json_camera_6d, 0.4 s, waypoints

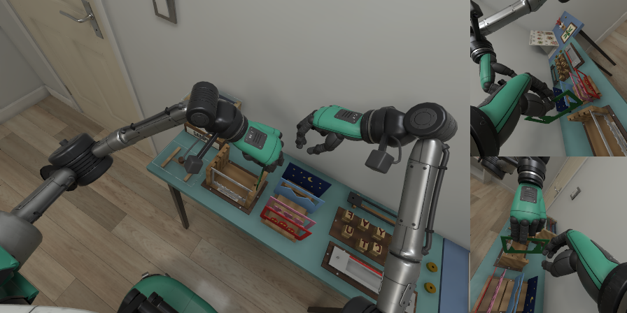R 164 -24 518, -21 45 87, -69 -69 19, 10, tips 14 35 124, 24 59 126, 7 60 126, -10 40 61, -22 40 55. L 70 18 541, 19 31 93, -90 -31 29, 0, tips 15 -41 124, 24 -53 125, 5 -53 126, -10 -43 56, -22 -42 51. Base. Camera 726, 9 -54 -84
{"right": {"position": [0.164, -0.024, 0.518], "rotation": [-0.689, 0.560, -0.460, -0.694, -0.694, 0.193], "gripper": 0.010, "thumb": [0.014, 0.035, 0.124], "index": [0.024, 0.059, 0.126], "middle": [0.007, 0.060, 0.126], "ring": [-0.010, 0.040, 0.061], "little": [-0.022, 0.040, 0.055]}, "left": {"position": [0.070, 0.018, 0.541], "rotation": [-0.382, 0.897, -0.225, -0.905, -0.313, 0.288], "gripper": 0.000, "thumb": [0.015, -0.041, 0.124], "index": [0.024, -0.053, 0.125], "middle": [0.005, -0.053, 0.126], "ring": [-0.010, -0.043, 0.056], "little": [-0.022, -0.042, 0.051]}, "base": [0.000, 0.000, 0.000]}

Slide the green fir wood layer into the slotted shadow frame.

{"right": {"position": [0.189, 0.011, 0.523], "rotation": [-0.863, 0.313, -0.396, -0.439, -0.853, 0.283], "gripper": 0.010, "thumb": [0.015, 0.034, 0.124], "index": [0.024, 0.060, 0.126], "middle": [0.007, 0.060, 0.126], "ring": [-0.010, 0.040, 0.064], "little": [-0.022, 0.040, 0.057]}, "left": {"position": [0.060, 0.009, 0.547], "rotation": [-0.080, 0.948, -0.308, -0.989, -0.035, 0.146], "gripper": 0.000, "thumb": [0.017, -0.061, 0.116], "index": [0.022, -0.045, 0.122], "middle": [0.005, -0.043, 0.120], "ring": [-0.010, -0.043, 0.056], "little": [-0.021, -0.041, 0.051]}, "base": [0.000, 0.000, 0.000]}
